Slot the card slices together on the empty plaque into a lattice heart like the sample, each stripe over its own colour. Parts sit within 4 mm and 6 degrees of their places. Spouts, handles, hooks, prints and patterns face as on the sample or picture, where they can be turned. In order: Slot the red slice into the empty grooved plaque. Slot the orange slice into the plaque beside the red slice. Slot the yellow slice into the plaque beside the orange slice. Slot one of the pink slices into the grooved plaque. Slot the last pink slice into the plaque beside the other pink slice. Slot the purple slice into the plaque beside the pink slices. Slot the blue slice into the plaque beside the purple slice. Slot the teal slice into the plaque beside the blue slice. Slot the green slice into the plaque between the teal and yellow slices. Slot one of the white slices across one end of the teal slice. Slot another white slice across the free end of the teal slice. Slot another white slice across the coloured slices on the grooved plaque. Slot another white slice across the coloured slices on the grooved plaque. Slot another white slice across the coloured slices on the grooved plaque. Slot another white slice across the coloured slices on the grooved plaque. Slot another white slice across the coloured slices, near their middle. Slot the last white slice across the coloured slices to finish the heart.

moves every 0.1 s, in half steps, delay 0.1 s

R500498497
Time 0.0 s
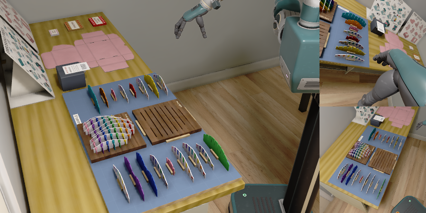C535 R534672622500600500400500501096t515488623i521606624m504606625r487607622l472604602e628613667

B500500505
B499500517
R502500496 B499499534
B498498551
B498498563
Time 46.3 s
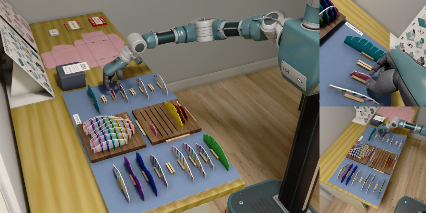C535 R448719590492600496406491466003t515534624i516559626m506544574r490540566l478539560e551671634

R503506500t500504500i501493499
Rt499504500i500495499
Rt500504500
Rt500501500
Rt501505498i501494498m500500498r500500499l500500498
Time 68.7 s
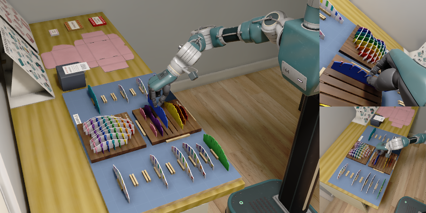C535 R499705540490599500406490466000t515541624i516554626m506545563r490543555l478541551e549678627

R503520503
hold
hold
hold
R503500497501500502500
R505502496501502502500
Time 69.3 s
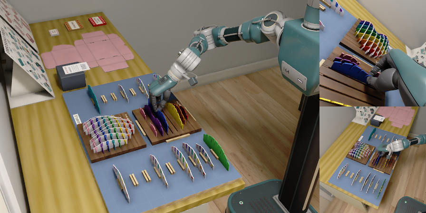C535 R499711542490599500406491467000t515541624i516554626m506545563r490543555l478541551e552679630

R506504498501504502500
R504504499
R502506499
R502508499
R503510497
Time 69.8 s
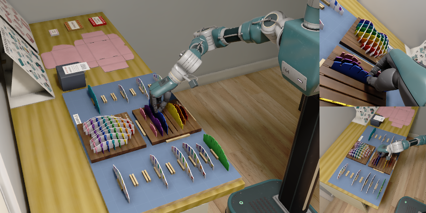C535 R499712542489599501406490468000t515541624i516554626m506545563r490543555l478541551e552680629

R503508497
R503506497
R503504495t502509497
R505504493
R503506497497500500500
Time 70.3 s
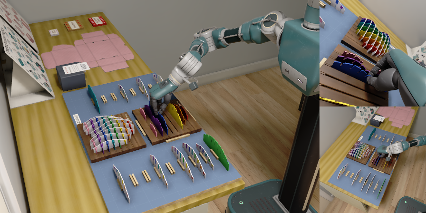C535 R500714541489599501406490468000t515541624i516554626m506545563r490543555l478541551e552681629

R503506500494500499500
R503508503493500498500
hold
R501502502499500498500
hold
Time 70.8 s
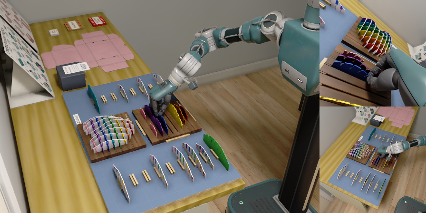C535 R500716542490599497406490469000t515542624i516554626m506545563r490543555l478541551e553681630

R502500499
hold
Rt502508498
Rt501503499i501496499
Rt500499500i500501500
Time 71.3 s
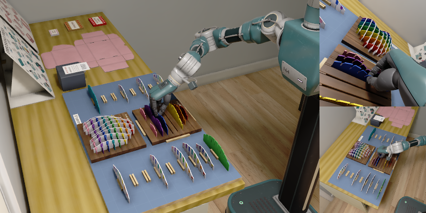C535 R499716542491600497406490469000t515541625i516554626m506545563r490543555l478541551e553681630

Ri500501500
Rt500498500i499502500
Rt500498500i499502500
Rt500496500i499504500
Rt500494500i499505500m500498503r500498504l500500503
Rm500499504r500499503l500499503
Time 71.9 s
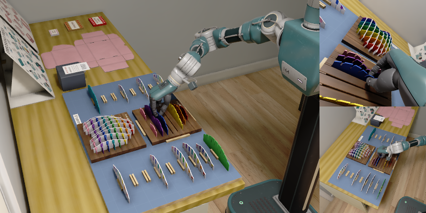C535 R499716542491600497406490469000t515538625i516557626m506545563r490543555l478541551e553681630

Rm500499508r500498507l501498506
Rm500501505r500499503l501499504
Rm500500503l500500503
Rm500500502r500500502l500500502
R502490499m500500502
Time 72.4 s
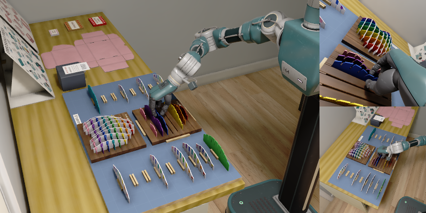C535 R499716542491600497406490469004t515533625i515561626m506544570r490541562l478540557e553681630

R502480499m500500502
R500462500m500500502r500500502l501500501
R498446501m500500502
R482446509r500500502e488472504
R461460521l500499501
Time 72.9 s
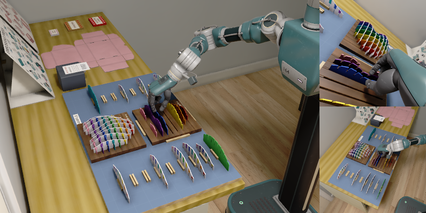C535 R499709542491600497406490469004t515533625i515561626m507544573r490541564l479540559e552679630

R435478534r500499501
R417490544
R408496548500498500500
R405498551
R405498551
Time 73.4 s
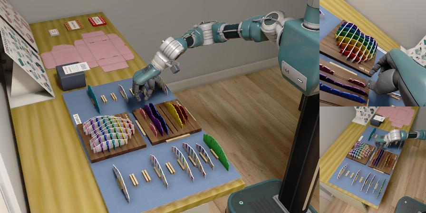C535 R481703551491600497406491468004t515533625i515561626m507544574r491540566l479539560e550673631

R405498551
R406498550
R405498551
R406498550498498501500
R406498550
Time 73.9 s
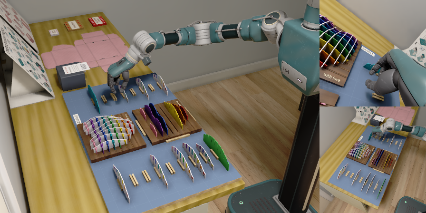C535 R456703564492600497406491468004t515533625i515561626m507544574r491540566l479539560e546672626

R408504548
R414510546
R434514535501500502500
R456514522
R480510511
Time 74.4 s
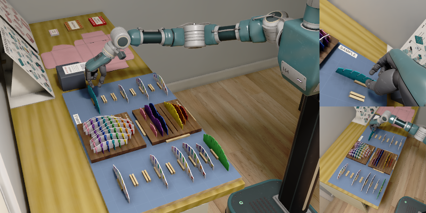C535 R432705576492600496406491467004t515533625i515561626m507544574r491540566l479539560e537668613

R495502504
hold
hold
R503510497
R503522497
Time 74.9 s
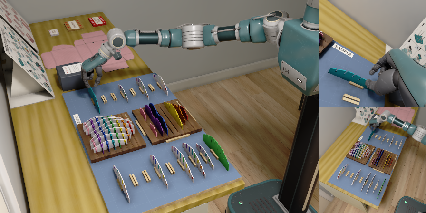C535 R429707578491600496406490467004t515533625i515561626m507544574r491540566l479539560e536668610

R503528497
R502522499t500504500i501495500
R504516499t500506500i501493500
R504512499i501493500
Rt500505500i501493499
